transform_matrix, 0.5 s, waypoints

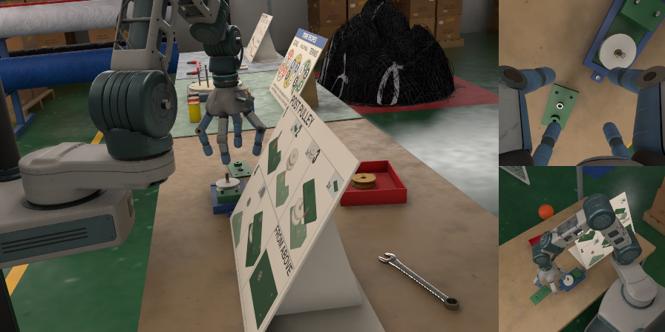R 433 210 87, 0 0 -100, -88 48 0, 101, tips 0 -60 157, 60 0 157, 0 60 157, -59 0 158. Base. Camera 176 -928 471, 24 91 -35, 96 -28 -8
matrix: -0.476 -0.879 -0.003 0.433 -0.879 0.476 -0.002 0.210 0.003 0.002 -1.000 0.087; gripper: 0.101; thumb: 0.000 -0.060 0.157; index: 0.060 0.000 0.157; middle: 0.000 0.060 0.157; ring: -0.059 0.000 0.158
base: 0.000 0.000 0.000

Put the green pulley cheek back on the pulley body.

matrix: -0.148 -0.989 0.001 0.460 -0.989 0.148 0.000 0.271 0.000 -0.001 -1.000 0.079; ring: -0.060 0.000 0.157
